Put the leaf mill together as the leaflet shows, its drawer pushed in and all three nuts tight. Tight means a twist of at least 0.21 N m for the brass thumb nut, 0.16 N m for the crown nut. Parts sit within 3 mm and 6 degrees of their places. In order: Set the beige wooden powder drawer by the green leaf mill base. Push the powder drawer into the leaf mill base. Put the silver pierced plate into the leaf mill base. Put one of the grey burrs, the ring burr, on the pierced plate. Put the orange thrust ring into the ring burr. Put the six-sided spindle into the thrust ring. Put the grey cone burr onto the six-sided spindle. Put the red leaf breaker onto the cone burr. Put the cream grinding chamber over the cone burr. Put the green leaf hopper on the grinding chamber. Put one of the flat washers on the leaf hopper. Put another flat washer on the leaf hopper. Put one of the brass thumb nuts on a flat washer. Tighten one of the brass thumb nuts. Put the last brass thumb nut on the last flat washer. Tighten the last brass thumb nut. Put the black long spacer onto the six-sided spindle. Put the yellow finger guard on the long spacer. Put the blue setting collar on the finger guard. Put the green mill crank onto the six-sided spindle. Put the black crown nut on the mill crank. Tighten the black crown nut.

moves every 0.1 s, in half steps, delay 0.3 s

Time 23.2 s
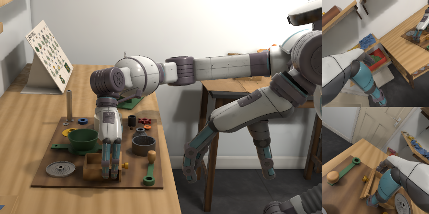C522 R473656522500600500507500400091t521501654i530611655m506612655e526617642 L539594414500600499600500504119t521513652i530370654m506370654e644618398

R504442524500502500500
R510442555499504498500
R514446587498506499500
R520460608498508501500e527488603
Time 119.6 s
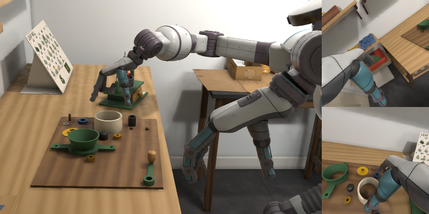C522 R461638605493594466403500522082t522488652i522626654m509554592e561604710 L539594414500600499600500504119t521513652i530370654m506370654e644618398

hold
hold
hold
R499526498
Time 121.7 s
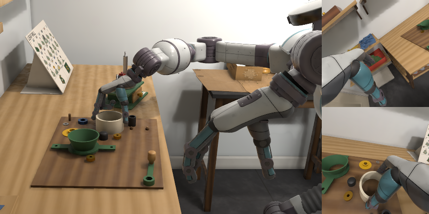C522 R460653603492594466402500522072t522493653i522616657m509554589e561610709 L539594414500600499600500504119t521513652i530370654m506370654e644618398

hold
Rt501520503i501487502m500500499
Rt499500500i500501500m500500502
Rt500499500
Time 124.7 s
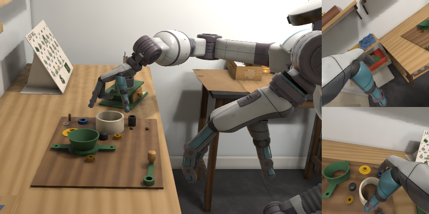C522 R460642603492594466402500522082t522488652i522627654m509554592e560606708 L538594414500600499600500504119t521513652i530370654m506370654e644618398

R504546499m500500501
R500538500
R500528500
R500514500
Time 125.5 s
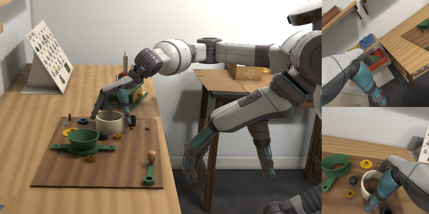C522 R462653602492594466402500522082t522488652i522627654m509554593e561610709 L539594414500600499600500504119t521513652i530370654m506370654e644618398

hold
Ri500501500
Rt499504500
Rt499504500
Rt500504500
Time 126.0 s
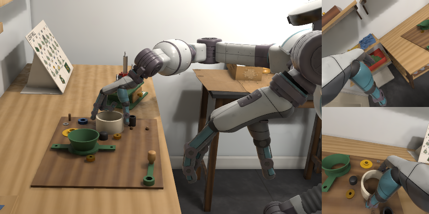C522 R462653602492594466402500522074t522496654i522625654m509554593e561610709 L539594414500600499600500504119t521513652i530370654m506370654e644618398

Rt500505501i500491503m500500499
Rt500518501i500477504m500500497
Rt501532501i501465504m500499496
Rt501536500i501464503m500500496
Rt501537499i502466502m500500496
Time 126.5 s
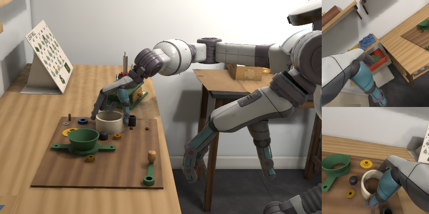C522 R462653602492594466402500522068t522499654i522622655m509554592e561610709 L539594414500600499600500504119t521513652i530370654m506370654e644618398

Rm500500496
Rm500500496
Rt502536499m500500496
hold
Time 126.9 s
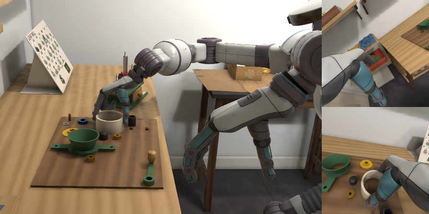C522 R462653602492594466402500522066t521500654i521618656m509554587e561610709 L539594414500600499600500504119t521513652i530370654m506370654e644618398

R500498500m500500496
R500492500
R500482500
R500468500i502469501m500501498e499480502
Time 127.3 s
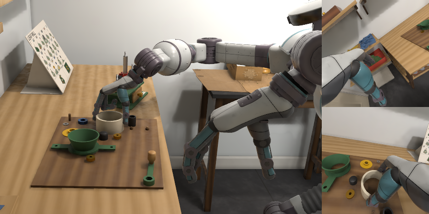C522 R462653602492594466402500522066t521500654i522618656m509554583e561610709 L539594414500600499600500504119t521513652i530370654m506370654e644618398

R501454502
R502442506
R502436524
R503424553500498500500
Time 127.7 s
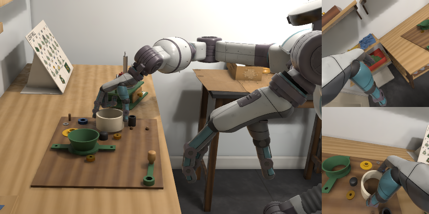C522 R462649602492594466402500522066t521499654i522617656m509555580e561609709 L538594414500600499600500504119t521513652i530370654m506370654e644618398

R505418575500496500500e541462539
R508416585e548462543
R509422589500496500500e550466541
R507428591e552474540
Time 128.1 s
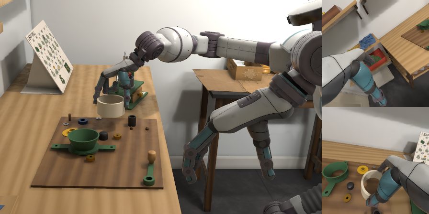C522 R462636609493594466402500521066t521500654i522617655m509555579e563604711 L538594414500600499600500504119t521513652i530370654m506370654e644618398

R506430594500496500500e551476536
R507434597e547480531
R509438599500496500500e549480531
R510440601500496500500e549482529
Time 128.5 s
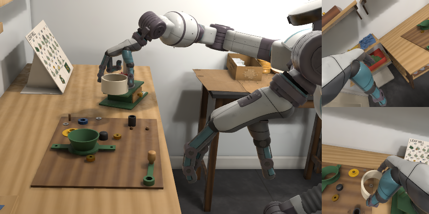C522 R464621627493594466402499519066t521500654i522617655m509555579e573597720 L539594414500600499600500504119t521513652i530370654m506370654e644618398

R510442601500496500500e546484525
R508440601500496500500e543484522
R508440601t502537499m500501499
R509442599499496498500
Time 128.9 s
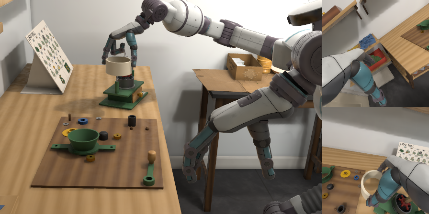C522 R465609647494594466401499516066t521500654i522617655m509555579e584593726 L539594414500600499600500504119t521513652i530370654m506370654e644618398

R510448601
R509458605500496500500
R508490595
R506534571500498500500
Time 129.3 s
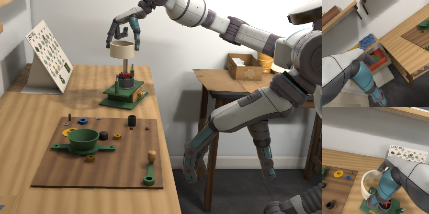C522 R467597668495594465401500513066t521500654i522617655m509556578e591591730 L539594414500600499600500504119t521513652i530370654m506370654e644618399

R502572541
R500588516e535514514
R501594504e530514511
R502592499e523514509
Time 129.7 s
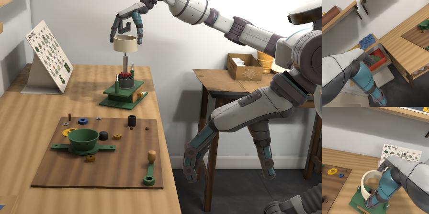C522 R468598685496594465401500512066t521500654i522618655m509556578e598591733 L539594414500600499600500504119t521513652i530370654m506370654e644618399

R500578500
R500560500
R499536498
R501522498
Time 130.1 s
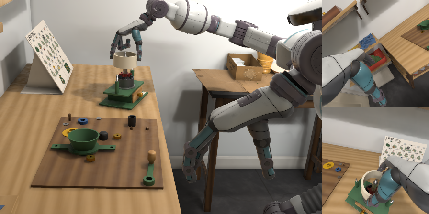C522 R468617686496594466401500512066t521500654i522618655m509556578e603594735 L539594414500600499600500504119t521513652i530370654m506370654e644618398

R502512499
hold
hold
hold
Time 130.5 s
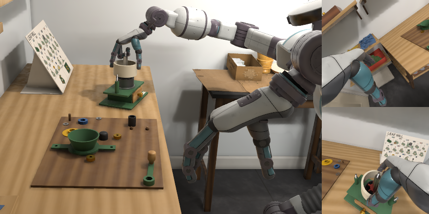C522 R468625686496594465401500512066t521500654i522618655m509556578e605596736 L539594414500600499600500504119t521513652i530370654m506370654e644618398

R500520500t503538499i501470502
R500542500
R500558500
R498556501
R500544500
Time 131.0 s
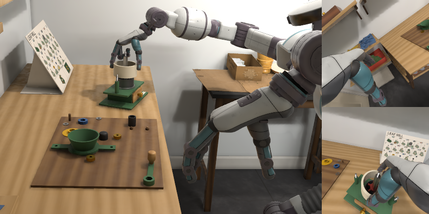C522 R468627686496594465401500512066t521500654i522618655m509556578e605596736 L539594414500600499600500504119t521513652i530370654m506370654e644618398

R500526500
R502508499
R500502500
R500500500502500499500
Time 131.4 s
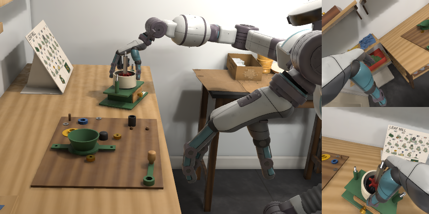C522 R468638686496594465401500512066t521500654i521618655m509556578e606599736 L538594414500600499600500504119t521513652i530370654m506370654e644618398

hold
hold
R500500500t501519501i501484502
Rt501500500i500499500
